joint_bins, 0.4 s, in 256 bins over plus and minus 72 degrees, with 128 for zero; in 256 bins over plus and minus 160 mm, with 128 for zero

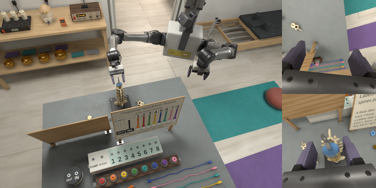R joints 121 60 -104 78 -67 47 -12, 667 -416 320, 77 38 -51, 45 -89 0, 57. L joints 128 12 -100 57 -57 109 -133, 560 80 393, 0 0 -100, 0 100 0, 94. Torso joints 336. Base. Camera 1340 -191 1258, -54 -5 -84, -18 98 5

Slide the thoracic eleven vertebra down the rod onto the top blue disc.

139 143 131 147 124 140 136 155 128 128 128 128 128 128 128 255 128 128 128 128
